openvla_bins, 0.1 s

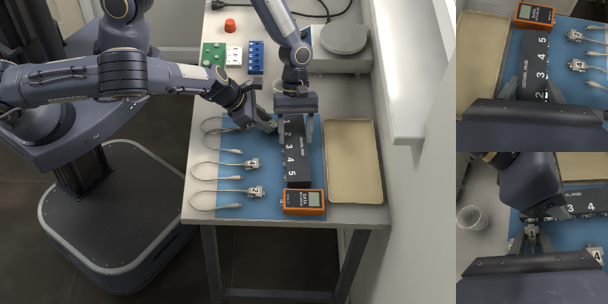R 107 -78 1494, 67 43 60, 2 80 -60, 30. L 177 -35 1447, 4 95 32, -100 3 2, 60. Base. Camera 1189, -3 -59 -81

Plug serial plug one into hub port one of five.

130 128 128 128 128 128 0 128 128 128 128 128 128 115 128 128 128
